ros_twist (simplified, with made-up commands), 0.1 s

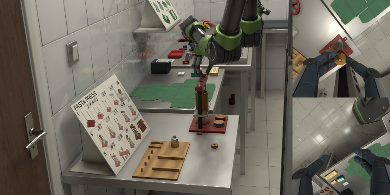R 62 -678 1110, 0 0 -100, 51 86 0, 64, tips 0 -41 145, 12 40 147, -12 40 147. L 284 -272 1006, 1 1 -100, -71 -71 -1, 18, tips 0 17 144, 12 -18 146, -12 -18 146. Base. Camera 37 1556 1522, 26 -91 -32, -96 -26 -7

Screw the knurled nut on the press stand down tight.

right_twist: {linear: {x: 0.000, y: 0.000, z: 0.000}, angular: {x: 0.00, y: 0.00, z: 0.00}}
right_gripper: {position: 0.064}
right_thumb: {thumb_x: 0.000, thumb_y: 0.000, thumb_z: 0.000}
right_index: {index_x: 0.000, index_y: 0.000, index_z: 0.000}
right_middle: {middle_x: 0.000, middle_y: 0.000, middle_z: 0.000}
left_twist: {linear: {x: -0.005, y: 0.002, z: 0.000}, angular: {x: 0.01, y: 0.00, z: -1.27}}
left_gripper: {position: 0.003}
left_thumb: {thumb_x: 0.000, thumb_y: 0.000, thumb_z: 0.000}
left_index: {index_x: 0.000, index_y: 0.000, index_z: 0.000}
left_middle: {middle_x: 0.000, middle_y: 0.000, middle_z: 0.000}
cmd_vel: {linear: {x: 0.000, y: 0.000}, angular: {z: 0.00}}
